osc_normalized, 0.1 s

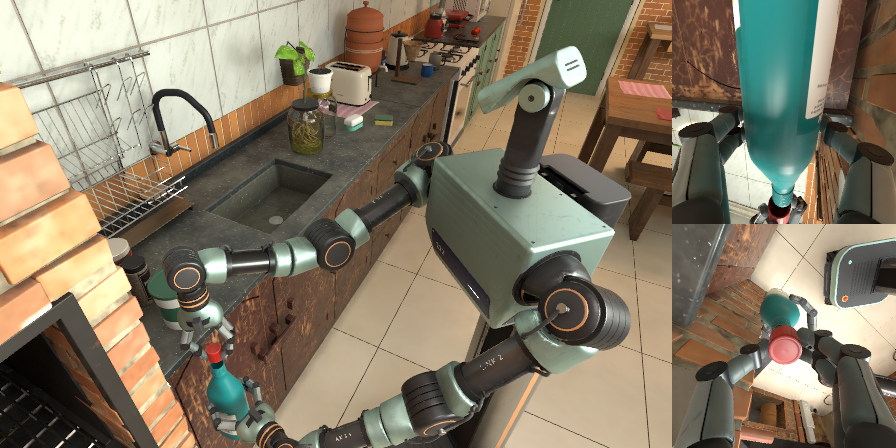R 657 -78 250, -7 12 -99, -99 9 8, 26, tips 0 -23 145, 12 22 147, -12 20 146. L 652 -64 92, 50 -86 -13, 86 50 3, 66, tips 0 45 145, 12 -38 147, -12 -37 147. Camera 564 518 1025, -24 -76 -61, -96 29 1

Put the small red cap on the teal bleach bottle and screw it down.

[0.016, -0.002, -0.025, 0.074, 0.053, 0.000, 0.81, 0.000, 0.000, 0.000, 0.000, 0.000, 0.000, 0.000, 0.000, 0.000, 0.000, 0.000, 0.000, 0.000, 0.000, 0.000, 0.19, 0.000, 0.000, 0.000, 0.000, 0.000, 0.000, 0.000, 0.000, 0.000]
